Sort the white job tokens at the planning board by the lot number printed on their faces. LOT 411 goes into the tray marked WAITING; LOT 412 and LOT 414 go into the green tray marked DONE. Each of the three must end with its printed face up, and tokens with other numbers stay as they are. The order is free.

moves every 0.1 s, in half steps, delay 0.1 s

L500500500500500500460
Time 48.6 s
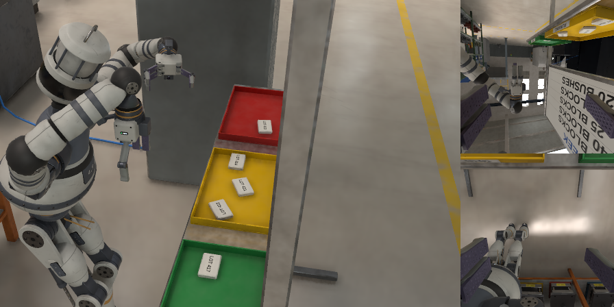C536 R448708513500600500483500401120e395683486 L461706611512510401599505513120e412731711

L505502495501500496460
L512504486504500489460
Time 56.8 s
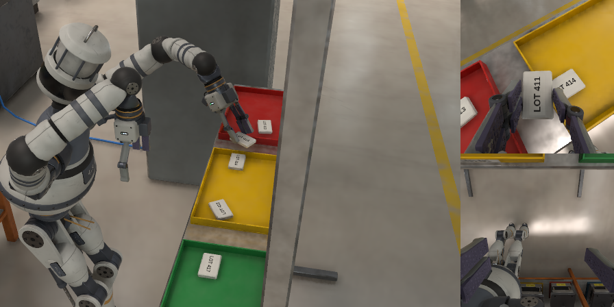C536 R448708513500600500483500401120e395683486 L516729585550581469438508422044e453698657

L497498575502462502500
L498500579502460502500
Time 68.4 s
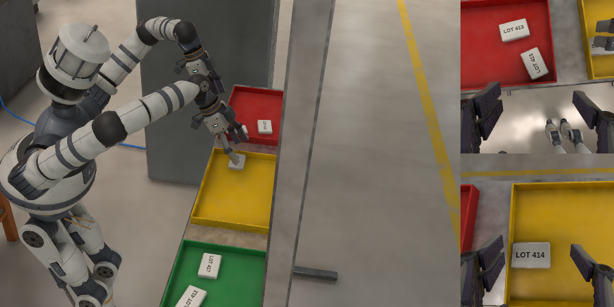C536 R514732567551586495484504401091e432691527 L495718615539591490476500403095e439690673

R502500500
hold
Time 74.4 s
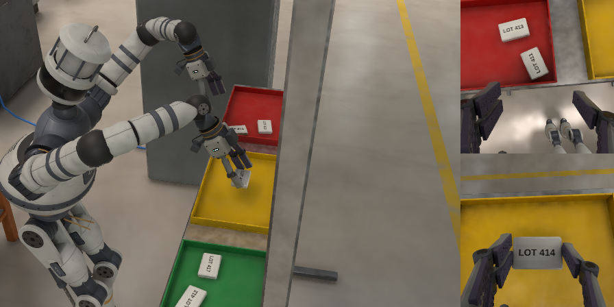C536 R516730533551586494481505402069e428692507 L496719615539591490475500403095e439690673

R496500381500506500500
R496502383498506500500
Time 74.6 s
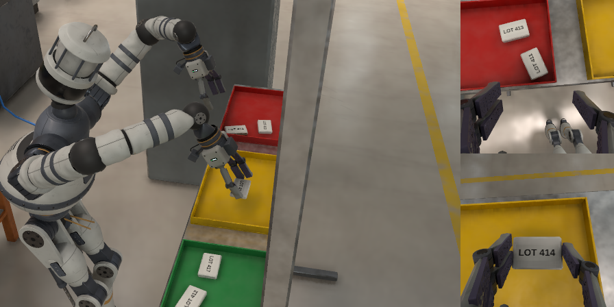C536 R515729523551585493479505402069e425693500 L495718615540591490475500403095e438689673

R496498385498506500500
R494496384498506500500e484520460
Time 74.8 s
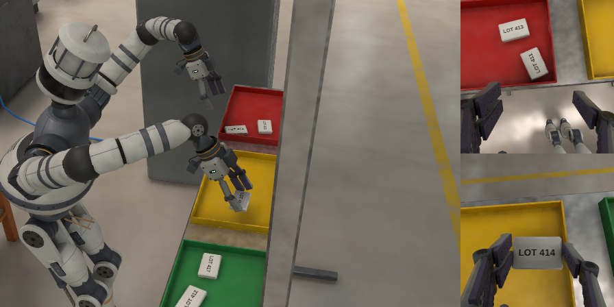C536 R515730509551586492477505403069e422695495 L496718615539591490475500403095e439690673

R494498384500506500500
R496500381500506500500
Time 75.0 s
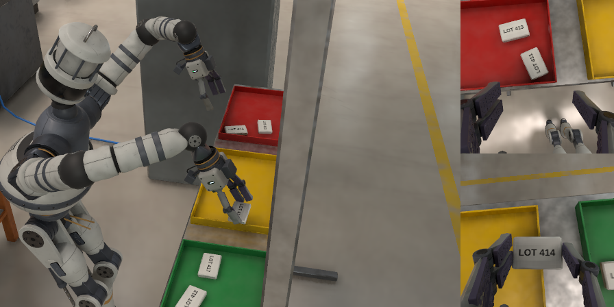C536 R514729497551586491476505403069e421696491 L495718615539591490475500403095e439690673

R496498383
R496500385498506500500
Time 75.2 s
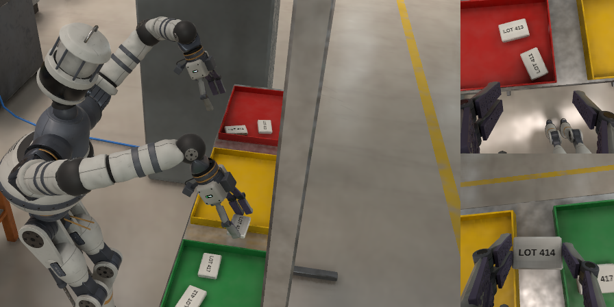C536 R513729484550586491474505404069e420699488 L495718614539591490475500403095e439690673

R499510387
R502524394
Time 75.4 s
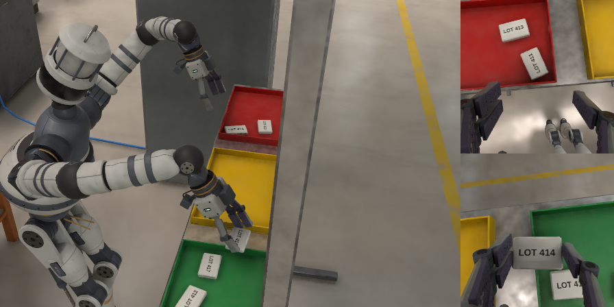C536 R513729473550586490473505404069e420701487 L495718615540591490475500403095e439690673

R507542426498504498500
R510550462
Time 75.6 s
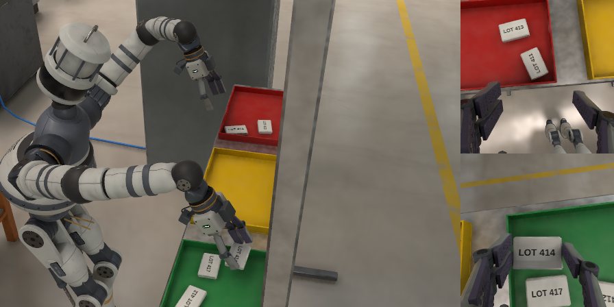C536 R513733462550586490472505404069e422704487 L495718615539591490476500403095e439690673

R510546488
R508536497500500500515
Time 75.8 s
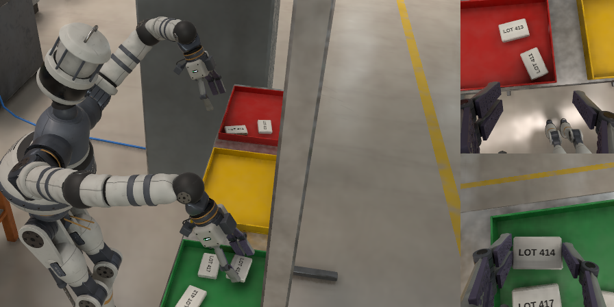C536 R514738460550586489471505404069e423706486 L495718615539591490475500403095e439690673

R504518499500500500500
hold
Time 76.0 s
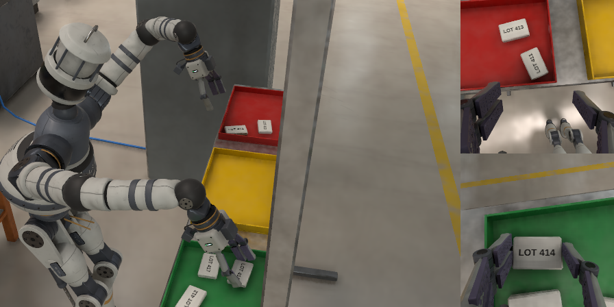C536 R515741459550586489471505404069e423708485 L495718615539591490475500403095e439690673

R500500502
hold
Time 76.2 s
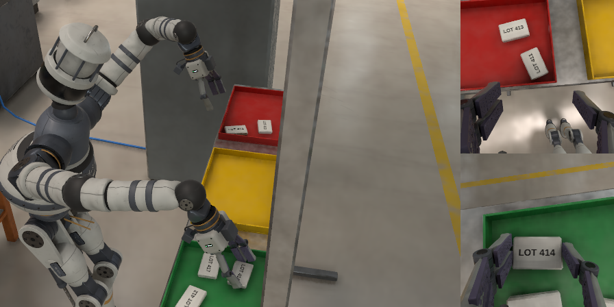C536 R515741459550586489471504405070e423708484 L495718615539591490475500403095e439690673

hold
hold
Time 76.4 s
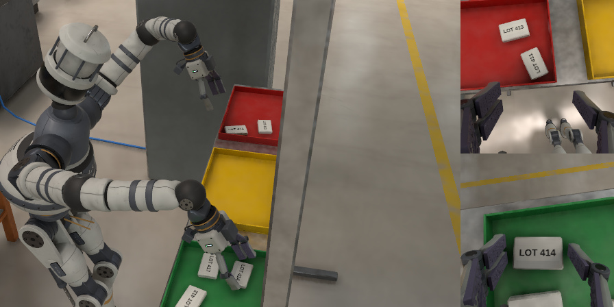C536 R515741460550586489471504404084e423708484 L495718615539591490476500403095e439690673

hold
R498488500
R494474501500500500511
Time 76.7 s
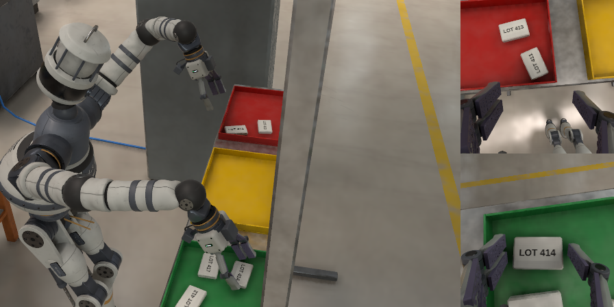C536 R515741460550586489471504404084e423708484 L495718615539591490475500403095e439690673

R484454504500502500500
R473442508500506502500e487476506
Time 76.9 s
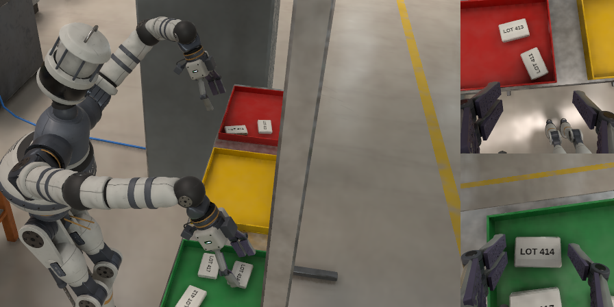C536 R514739460550586489471504404084e423707485 L495718615539591490475500403095e439690673

R450440514501510506500e464470487
R426448517501514508500
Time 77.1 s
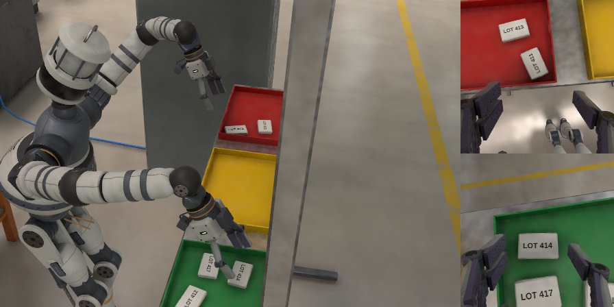C536 R511731461549586487468504405085e421704485 L495718615539591490476500403095e439690673

R410460520502518510500
R402472523502518510500
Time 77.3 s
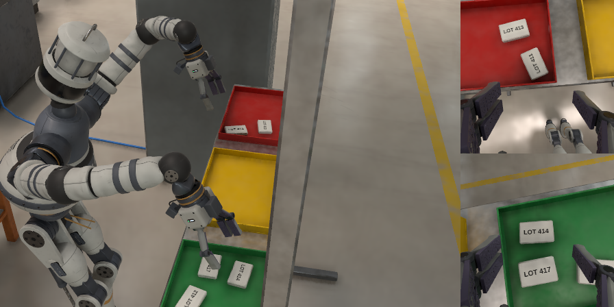C536 R502726463547587485463503407095e415700482 L495718615539591490475500403095e438689673

R402476523502518512500 L500500500
R402478523502518512500
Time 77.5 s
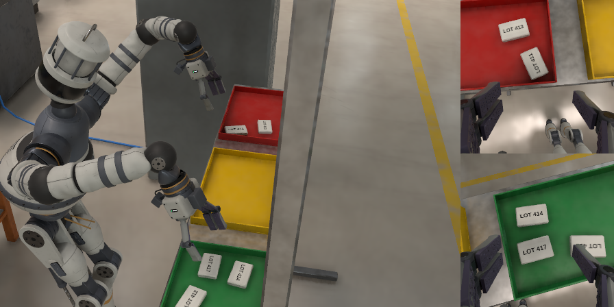C536 R493724465543588482457502410095e407697478 L496718615539591490475500403095e438689673

R410480522502516512500e451496481
R422484518502512510500e464510479
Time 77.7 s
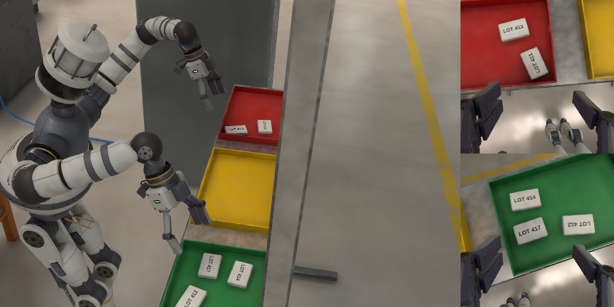C536 R483721468539590479451501413095e400696476 L495718615539591490475500403095e438689673

R443490513503508508500e477512485
R461490508503506506500
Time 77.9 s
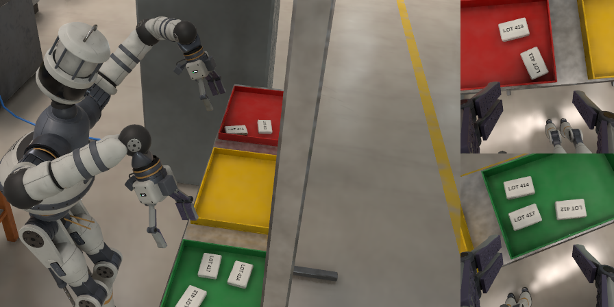C536 R476720469537590478448500415095e395697474 L495719615539591490475500403095e439690673

R479496505
hold
